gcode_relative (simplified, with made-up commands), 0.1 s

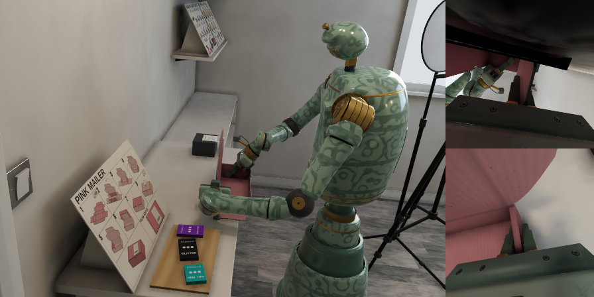R 472 -57 822, 63 7 -77, 10 -99 -1, 14. L 488 128 850, 9 -97 -21, 100 9 0, 3. Base. Camera 269 1468 1551, 14 -92 -37, -98 -18 7

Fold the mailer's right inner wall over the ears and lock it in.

T1 G91 G1 X0.5 Y-0.7 Z8.6 A-0.1 B-1.1 C-0.1 S13.7
T2 G91 G1 X0.0 Y0.0 Z0.0 A0.0 B0.0 C0.0 S0.0
